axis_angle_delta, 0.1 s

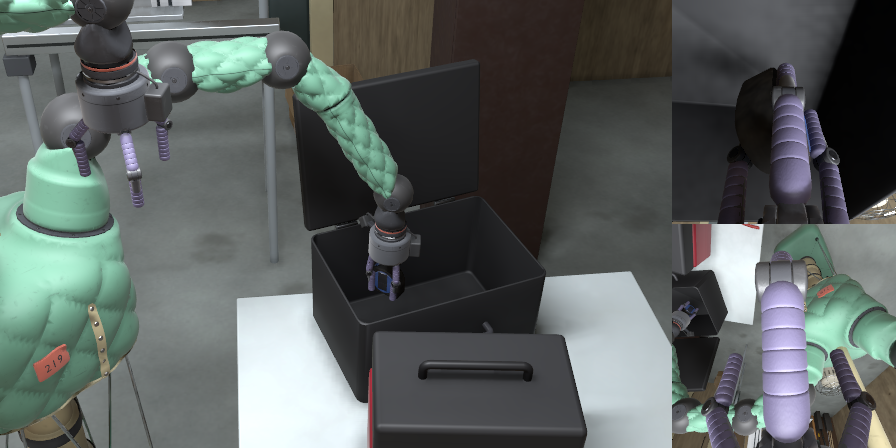R 420 6 1527, 0 0 -100, 0 -100 0, 102. L 393 607 910, -3 -1 -100, 9 -100 1, 46. Camera 1192 -529 2167, -50 61 -62, 77 63 0

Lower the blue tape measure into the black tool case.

right position: 0.0 0.0 0.0; rotation: 0.73 -0.68 0.06 0.1
left position: 0.0 -0.1 -6.3; rotation: 0.85 -0.51 0.12 0.4; gripper: 3.6
